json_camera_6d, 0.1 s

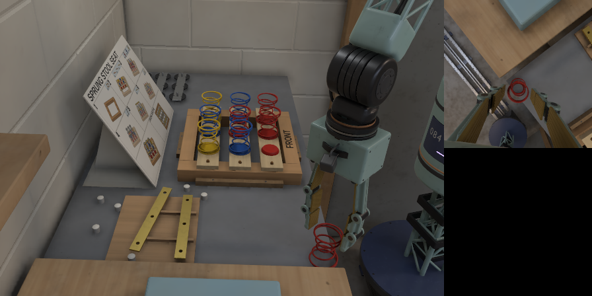R 222 164 908, -2 84 55, -69 -41 60, 75. Base. Camera 1575, 2 -84 -55
{"arm": {"position": [0.222, 0.164, 0.908], "rotation": [-0.724, 0.364, -0.586, -0.690, -0.408, 0.598], "gripper": 0.075}, "base": [0.000, 0.000, 0.000]}

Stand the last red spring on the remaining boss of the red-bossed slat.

{"arm": {"position": [0.222, 0.164, 0.908], "rotation": [-0.718, 0.368, -0.590, -0.695, -0.405, 0.594], "gripper": 0.056}, "base": [0.000, 0.000, 0.000]}
